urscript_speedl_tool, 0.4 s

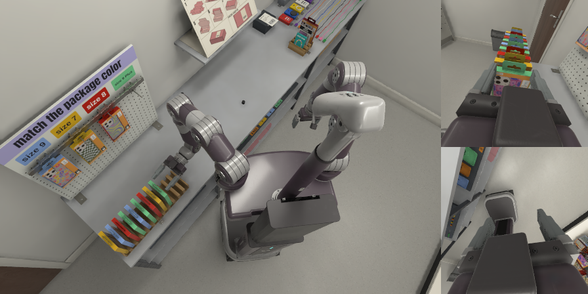R 448 1220 690, 0 100 0, 99 0 11, 94. L -243 1236 385, -62 18 -76, -77 0 63, 74. Base. Camera 1435, 2 91 42, 100 -2 0

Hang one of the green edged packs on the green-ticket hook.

speedl(in_tool([0.000, 0.000, 0.000, 0.00, 0.00, 0.00]), a=5) # right
rq_move(0) # right
speedl(in_tool([0.004, 0.002, 0.012, 0.00, 0.00, 0.00]), a=5) # left
rq_move(54) # left
set_base([0.000, 0.000, 0.000])
